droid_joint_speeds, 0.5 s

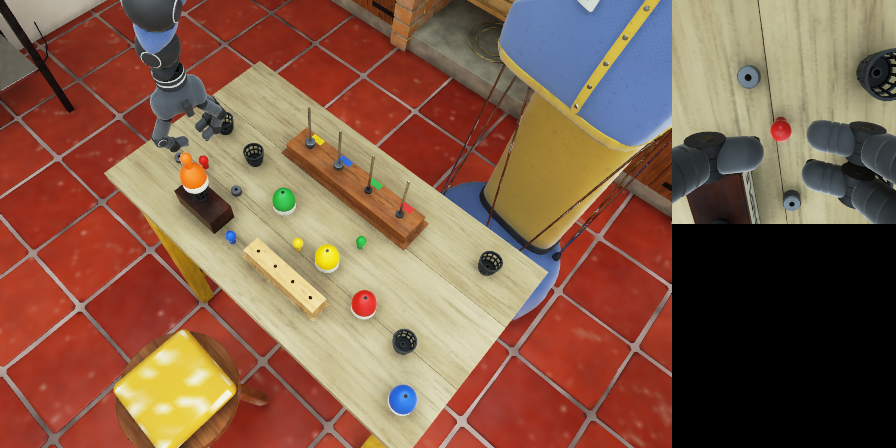R joints 109 48 -127 93 -68 12 -48, 801 -436 92, -2 1 -100, -100 -2 2, 27, tips 0 -25 159, 15 24 161, -15 24 161. Torso joints 734. Base. Camera 981 293 992, -30 -36 -88, -80 60 2

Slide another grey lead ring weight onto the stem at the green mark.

[-0.24, -0.04, 0.09, -0.32, 0.06, -0.03, -0.37, 0.82, 0.000, 0.000, 0.000, 0.000, 0.000, 0.000, 0.000, 0.000, 0.000, 0.000, 0.000, 0.000, 0.000]
